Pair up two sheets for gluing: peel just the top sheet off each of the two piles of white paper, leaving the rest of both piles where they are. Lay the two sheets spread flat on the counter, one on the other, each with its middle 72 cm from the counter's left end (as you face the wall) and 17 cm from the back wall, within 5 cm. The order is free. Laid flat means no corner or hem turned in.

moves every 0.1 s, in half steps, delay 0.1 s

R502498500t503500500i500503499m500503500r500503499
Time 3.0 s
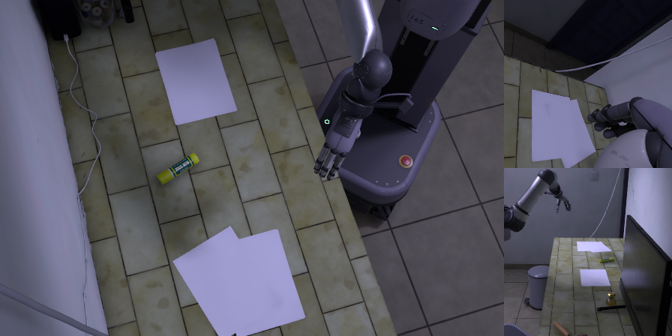C567 R554799383499600500453500412081t513490603i518589604m503590605r489590602e546737475

Rt515502500i501507497m500514496r498513495
Ri502505498r498513494
Rt512502500i502505497m500514495r498513494
Rt510501499i501505497m500513493r498512492
Rt509501499i501505497m500513493r499512492
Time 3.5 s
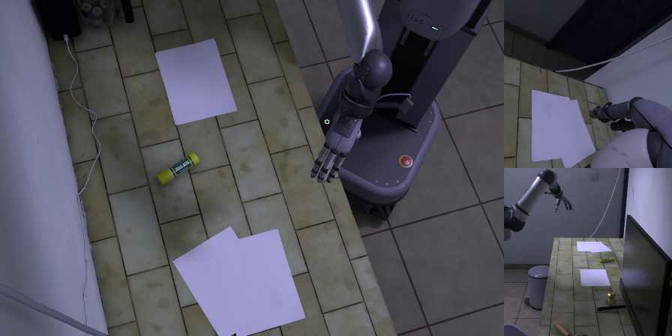C567 R554799382499600500453500412081t529492603i519594602m503608600r487607595e546737475

Rt511500498i500506497m500510494r499509493
Rt511500497m501507496
Rt512501497i500505497m501505497r500502498
Rt512501496i501505497m500504498
Rt510501497i501505497m500504498
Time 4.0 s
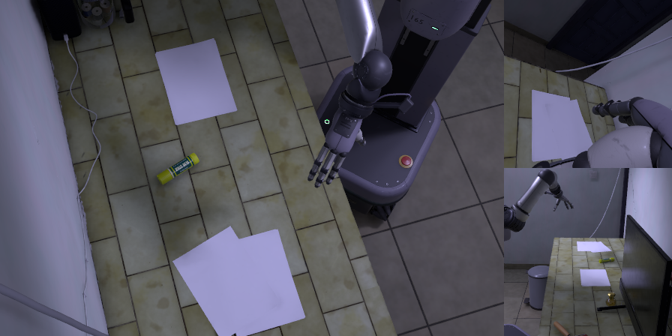C567 R554799382499600500453500412081t547492599i520599600m504620592r486616588e546737475

Rt511501496m500504498
Rt510502495i500505496m500504497
Rt512502494i500505496m500504497
Rt511502494i500505496
hold
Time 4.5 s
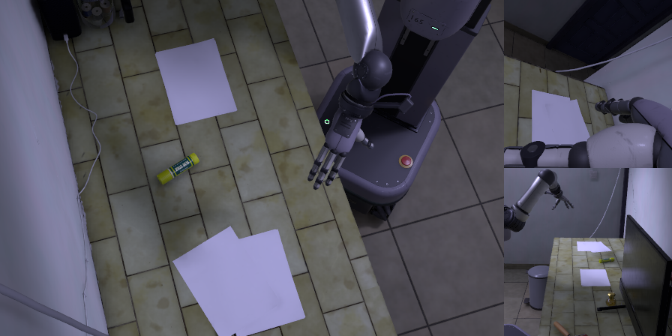C567 R554799382499600500453500412081t564494592i520605596m504627588r486616587e546737475

Rt510502493i501505496
R504498502t511503492i501505496
Rt510503492
Rt509504492i500505496
Rt509504491i500505496
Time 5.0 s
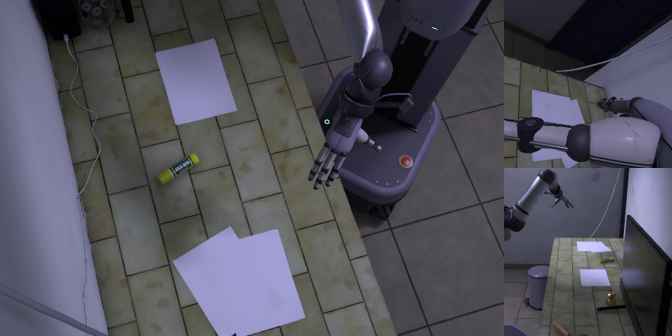C567 R554799383499600500453500412081t578498581i521608594m504627588r486616587e546737475

Ri500505496
Rt506503494i501505496
Rt505503494i501504497
R502500500t506503493
R502506500t507504490i500501499e500508500
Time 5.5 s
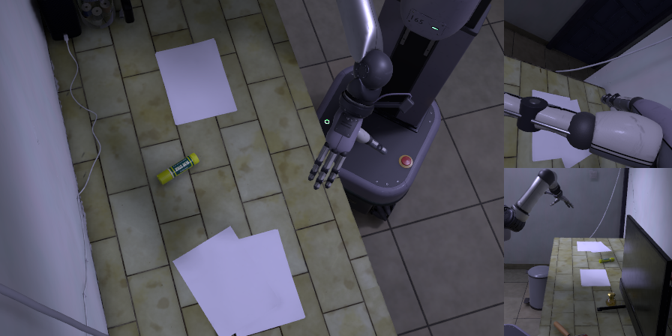C567 R554799383499600500453500412081t588504570i522615588m504627588r486616587e546737475

R502520500t508505487e500520500
R502536500t506505489e500536500
R502550500t504503493e500548498
R502562500e500554498
R502560500e500554498
